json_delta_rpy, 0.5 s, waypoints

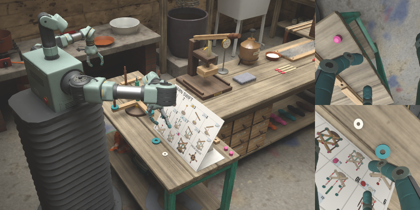R 410 -308 913, 0 -23 -97, 2 97 -23, 91, tips 0 -88 145, 9 5 147, -55 31 147. L 530 550 895, 0 0 -100, 14 99 0, 95, tips 0 87 145, 15 -8 147, -54 -31 146. Base. Camera -502 -1344 1959, 54 62 -56, 75 -66 -1

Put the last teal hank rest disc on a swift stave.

{"right": {"position": {"x": -27.1, "y": 47.9, "z": -81.7}, "rotation": {"roll": -16.8, "pitch": -11.9, "yaw": -19.6}, "thumb": {"thumb_x": 0.0, "thumb_y": 0.9, "thumb_z": 0.0}, "index": {"index_x": -0.2, "index_y": 0.1, "index_z": 0.4}, "middle": {"middle_x": 0.4, "middle_y": 0.5, "middle_z": 0.0}}, "left": {"position": {"x": 0.3, "y": 0.5, "z": -0.5}, "rotation": {"roll": -0.1, "pitch": 0.0, "yaw": 0.0}, "thumb": {"thumb_x": 0.0, "thumb_y": 0.2, "thumb_z": -0.1}, "index": {"index_x": 0.1, "index_y": -0.1, "index_z": 0.1}, "middle": {"middle_x": 0.0, "middle_y": -0.1, "middle_z": -0.1}}, "base": {"forward": -0.1, "left": 0.1, "turn_left": 0.0}}
